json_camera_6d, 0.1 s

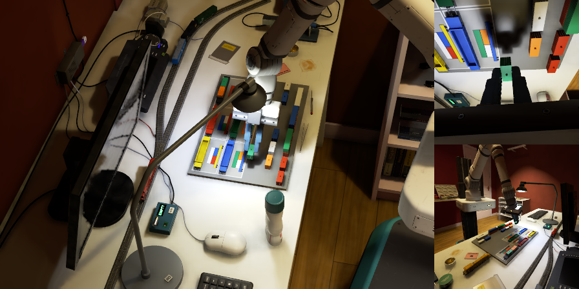R 87 4 1796, -11 90 42, 97 18 -14, 13. Base. Camera 1421, -4 -66 -75
{"arm": {"position": [0.087, 0.004, 1.796], "rotation": [0.206, -0.398, 0.894, 0.973, 0.183, -0.142], "gripper": 0.013}, "base": [0.000, 0.000, 0.000]}

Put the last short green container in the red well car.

{"arm": {"position": [0.060, -0.023, 1.821], "rotation": [0.188, -0.405, 0.895, 0.971, 0.211, -0.109], "gripper": 0.011}, "base": [0.000, 0.000, 0.000]}
